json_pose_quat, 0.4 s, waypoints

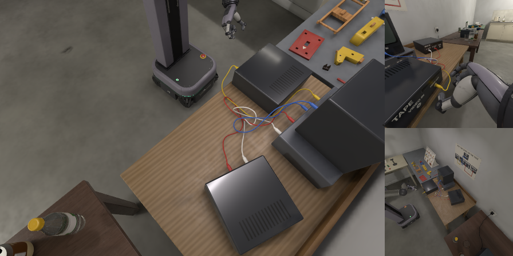R 485 -150 919, 76 0 -65, 0 -100 0, 32, tips 13 9 91, 13 69 92, 6 37 62, -8 34 55. Base. Camera 808 -781 1560, -28 29 -92, 75 66 -2
{"arm": {"position": [0.485, -0.150, 0.919], "rotation": [0.002, 0.907, -0.001, 0.420], "gripper": 0.032, "thumb": [0.013, 0.009, 0.091], "index": [0.013, 0.069, 0.092], "middle": [0.006, 0.037, 0.062], "ring": [-0.008, 0.034, 0.055]}, "base": [0.000, 0.000, 0.000]}

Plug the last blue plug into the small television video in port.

{"done": true}
